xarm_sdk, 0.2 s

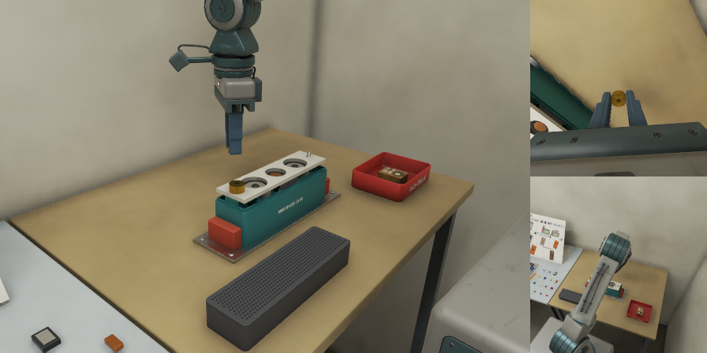R 611 46 879, 1 0 -100, 87 -49 1, 21. Camera 70 514 1138, 64 -65 -41, -70 -71 2
arm.set_servo_cartesian([610.8, 45.7, 878.9, 179.6, 0.0, 60.4])
arm.set_gripper_position(160)

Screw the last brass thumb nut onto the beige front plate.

arm.set_servo_cartesian([585.2, 33.9, 891.8, 179.6, 0.0, 85.4])
arm.set_gripper_position(89)
